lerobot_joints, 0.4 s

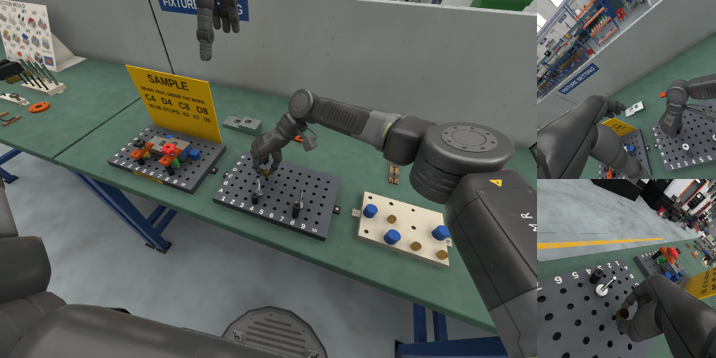R joints 87 0 -101 53 129 -62 -69, 489 113 64, -1 0 -100, -34 94 0, 6, tips 16 32 124, 16 61 126, 7 45 63, -10 43 56, -22 42 51. L joints 120 42 -72 103 87 -104 61, 429 168 429, 0 0 -100, -100 0 0, 96, tips 15 12 123, 21 -106 124, 4 -106 125, -13 -107 122, -28 -104 102. Torso joints 339. Base. Head 12 50. Camera 75 18 546, 62 13 -77, 20 -98 0
{"right_j1.pos": 87.2, "right_j2.pos": 0.3, "right_j3.pos": -100.9, "right_j4.pos": 52.8, "right_j5.pos": 128.9, "right_j6.pos": -62.3, "right_j7.pos": -69.5, "right_grip.pos": 6, "right_thumb_x.pos": 15.5, "right_thumb_y.pos": 31.6, "right_thumb_z.pos": 124.2, "right_index_x.pos": 16.2, "right_index_y.pos": 60.6, "right_index_z.pos": 125.6, "right_middle_x.pos": 6.7, "right_middle_y.pos": 44.7, "right_middle_z.pos": 62.6, "right_ring_x.pos": -10.4, "right_ring_y.pos": 43.4, "right_ring_z.pos": 55.6, "right_little_x.pos": -22.1, "right_little_y.pos": 42.1, "right_little_z.pos": 50.9, "left_j1.pos": 120.4, "left_j2.pos": 41.5, "left_j3.pos": -72.4, "left_j4.pos": 103.3, "left_j5.pos": 87.4, "left_j6.pos": -103.7, "left_j7.pos": 60.5, "left_grip.pos": 100, "left_thumb_x.pos": 15.1, "left_thumb_y.pos": 12.0, "left_thumb_z.pos": 123.1, "left_index_x.pos": 21.1, "left_index_y.pos": -105.7, "left_index_z.pos": 124.2, "left_middle_x.pos": 4.0, "left_middle_y.pos": -106.2, "left_middle_z.pos": 125.3, "left_ring_x.pos": -12.5, "left_ring_y.pos": -106.9, "left_ring_z.pos": 121.5, "left_little_x.pos": -28.1, "left_little_y.pos": -104.4, "left_little_z.pos": 102.2, "t1.pos": 339.0, "forward.pos": 0.0, "left.pos": 0.0, "turn_left.pos": 0.0, "pan.pos": 11.8, "tilt.pos": 49.8}

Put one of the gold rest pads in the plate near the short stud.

{"right_j1.pos": 86.8, "right_j2.pos": 0.3, "right_j3.pos": -100.9, "right_j4.pos": 52.6, "right_j5.pos": 128.6, "right_j6.pos": -62.0, "right_j7.pos": -69.8, "right_grip.pos": 0, "right_thumb_x.pos": 18.0, "right_thumb_y.pos": 48.7, "right_thumb_z.pos": 119.0, "right_index_x.pos": 18.6, "right_index_y.pos": 43.3, "right_index_z.pos": 119.4, "right_middle_x.pos": 6.7, "right_middle_y.pos": 44.7, "right_middle_z.pos": 62.5, "right_ring_x.pos": -10.7, "right_ring_y.pos": 43.7, "right_ring_z.pos": 55.4, "right_little_x.pos": -21.6, "right_little_y.pos": 42.1, "right_little_z.pos": 51.0, "left_j1.pos": 120.3, "left_j2.pos": 41.7, "left_j3.pos": -72.4, "left_j4.pos": 103.3, "left_j5.pos": 87.4, "left_j6.pos": -103.6, "left_j7.pos": 60.5, "left_grip.pos": 100, "left_thumb_x.pos": 15.1, "left_thumb_y.pos": 12.0, "left_thumb_z.pos": 123.1, "left_index_x.pos": 21.1, "left_index_y.pos": -105.7, "left_index_z.pos": 124.2, "left_middle_x.pos": 4.0, "left_middle_y.pos": -106.2, "left_middle_z.pos": 125.3, "left_ring_x.pos": -12.5, "left_ring_y.pos": -106.9, "left_ring_z.pos": 121.5, "left_little_x.pos": -28.1, "left_little_y.pos": -104.4, "left_little_z.pos": 102.2, "t1.pos": 338.9, "forward.pos": 0.1, "left.pos": 0.0, "turn_left.pos": 0.0, "pan.pos": 11.6, "tilt.pos": 49.8}
